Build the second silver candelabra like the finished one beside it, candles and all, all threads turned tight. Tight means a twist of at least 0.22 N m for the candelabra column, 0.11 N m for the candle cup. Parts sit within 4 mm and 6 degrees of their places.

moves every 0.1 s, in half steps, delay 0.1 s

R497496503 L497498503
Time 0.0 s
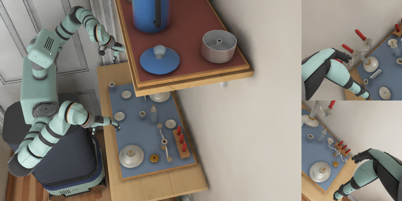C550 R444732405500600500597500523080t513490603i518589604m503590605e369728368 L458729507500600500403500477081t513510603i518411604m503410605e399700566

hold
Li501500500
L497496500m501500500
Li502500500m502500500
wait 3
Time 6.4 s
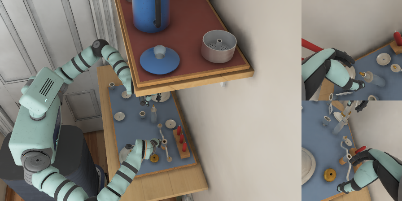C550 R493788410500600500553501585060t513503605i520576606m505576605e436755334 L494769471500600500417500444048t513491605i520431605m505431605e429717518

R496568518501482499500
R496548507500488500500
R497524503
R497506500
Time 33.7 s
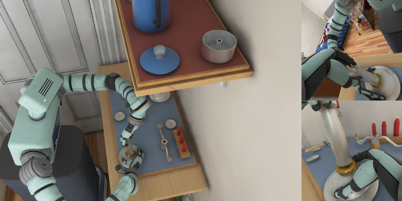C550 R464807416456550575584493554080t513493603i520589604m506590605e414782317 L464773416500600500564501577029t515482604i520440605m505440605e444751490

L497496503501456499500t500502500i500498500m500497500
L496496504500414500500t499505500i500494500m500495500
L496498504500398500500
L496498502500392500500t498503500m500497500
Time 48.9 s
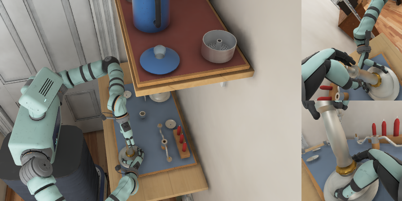C550 R464807416456550575584493554080t513493602i520589604m505590605e414782317 L463774416499600500435499576041t513487605i520434606m505434605e439730506

L499496499499392499500
L499496501501392499500
L499496501501394499500t500498500i500503500m500501500
L499496501501392499500t500495500i500506500m500505500
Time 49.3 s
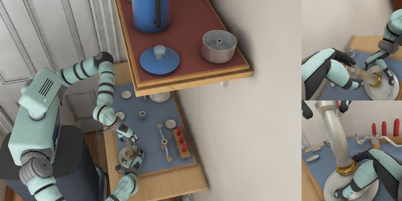C550 R464807416456550575584493554080t513493602i520589604m505590605e414782317 L464774416500600500400500504040t513487605i520435606m505434605e433712488

Rm498497500 L499496501500396500500t500495500
L497496500500430500500t500495500i500506500m500505500
L497496500501472499500t500495500m500504500
Lt500496500i500502499m501500500
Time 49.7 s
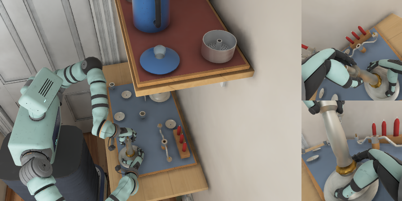C550 R464807416456550575584493554080t513493602i520589604m505590605e414782317 L464773416501600500416500446030t513482605i520440606m505439605e425706472

Lt500498500i500503499m500501500
L496496502t500495499i499505499m500502499
Rm499497501 L496498502499514501500t500493498i499506499m500504499
L496498502500554503500t500494498
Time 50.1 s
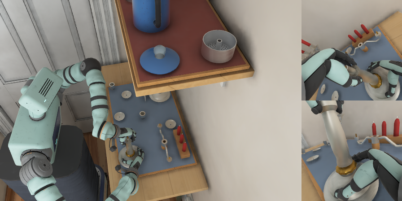C550 R464807416456550575584493554080t513493602i520589604m505590605e414782317 L464773416501600500416501446027t513480605i520441606m505440605e426706473

L497498503501592501500t500494499i499508499m500505499
L497498503500606500500t500493499
L497498503497606500500t500491498i499508498m500505498
L497498503499606501500t500490498i499508498
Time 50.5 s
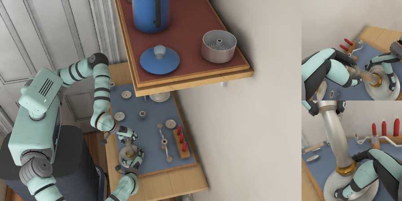C550 R464807416456550575584493554080t513492602i520589604m505589605e414782317 L464773416500600501401500511026t513480604i520442606m505440605e435717495

L497498503499608501500m500505499
L497498503499608501500e523602566
L499498504499606501500
L500498503500608500500
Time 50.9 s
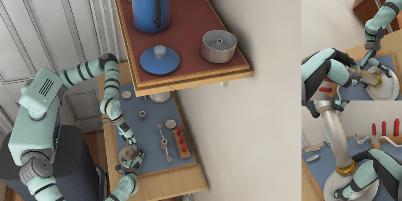C550 R464807416456550575584493554080t513492602i520589604m505589605e414782317 L464774416500600501440499580026t513480604i520442606m505441605e440737509

L499498501499608499500
L499498501499608501500
L500498500499608501500t500493498i499505499m500503499
L500498500500608500500t500498500i500501500m500501500
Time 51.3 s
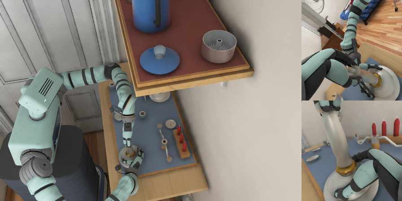C550 R464807416456550574584493554080t513493602i520589604m505590605e414782317 L464774416500600500518500598026t514480605i520443606m505441605e443749501

L499498501500594500500t499500500i500499500m500499500
L497498500500550500500t499501500i500499500m500498500
L497498500501500499500t499502500i500498500m500497500
L497498503501450499500t499502500i500497500m500497500
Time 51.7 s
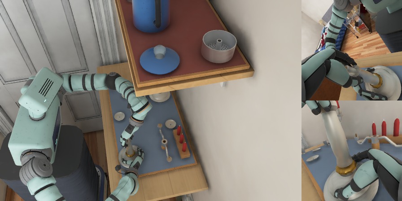C550 R464807416456550575584493554080t513493602i520589604m506590605e414782317 L464774416499600499564501577030t514483605i520441606m505440605e444749492

L497498503501412499500t499505500i500493500m500494500
L497496503500398500500m500496500
L497496503500396500500t499503500
L497498503500396500500
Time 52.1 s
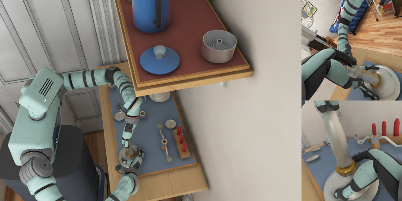C550 R464807416456550574584493554080t513493602i520589604m505590605e414782317 L464774416500600501504499600040t513487605i520435606m505435605e442745507

L496496502499396499500
L497496500499394499500
L497496500499394501500
L497496500499394501500
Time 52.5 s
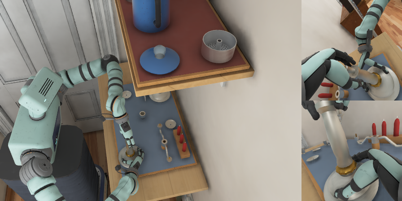C550 R464807416456550575584493554080t513493602i520589604m505590605e414782317 L463774416500600501431499572041t513487605i520434606m505435605e438727506

L500496500500394500500
L500496500501394499500
L497496500501394499500t500494500i500506500m500504500
L497496500501394499500t500493500m500505500
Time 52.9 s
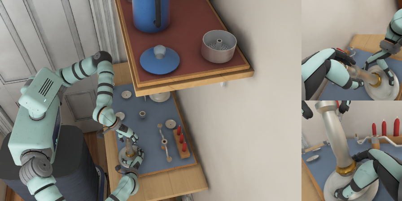C550 R464807416456550575584493554080t513493602i520589604m505590605e414782317 L464774416499600500400499500040t513487605i520434606m505435605e431710486

Rm498497501 L499496501501408499500t500493500i500507500m500505500
L497496500500450500500t500494500i500505500m500505500
Rm498497501 L496498502500498500500t500498499i500503499m500501500
L497498503500550500500t500495499i499505499m500503499e531526554
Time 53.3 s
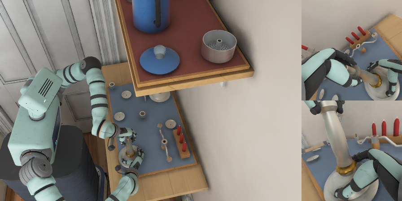C550 R464807416456550575584493554080t513493602i520589604m505590605e414782317 L464773416500600500413500451028t513480605i521440606m505439606e426705474

L497498503500588500500t501491497i499507498m500505498
L497498503499602501500t500490497
L497498503499604501500t500489497i499507498m500506498
L497498503500606500500t500490498
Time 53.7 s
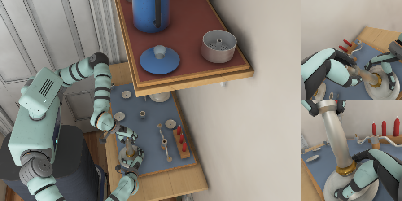C550 R464807416456550575584493554080t513493602i520589604m505590606e414782317 L464774416500600500401500513026t513479604i520441605m505440605e435718496

L499498501500606500500m500505499
L499496501499604501500
Rm499497500 L499498501499604501500
L500498503499606501500
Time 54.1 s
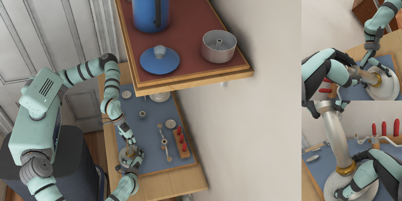C550 R464807416456550575584493554080t513493602i520589604m505590606e414782317 L464774416500600501441499581026t513479604i520442605m505441605e440736509

L500498503499606501500
L500498500500606500500
L499498499500606500500t499493498i500504499m500503499
L497498500499606501500t499498500i500501500m500501500
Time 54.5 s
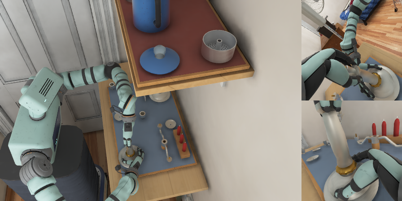C550 R464807416456550574584493554080t513493602i520589604m505590605e414782317 L464774416500600501518499598026t514480604i520442605m505441605e443748501

L497496500499592501500t499500500i500499500m500499500
L499496499500550500500t500501500i500498500m500498500
L497498500501500499500t500501500i500498500m500497500
L496498502501450499500t499502500i500497500m500496500
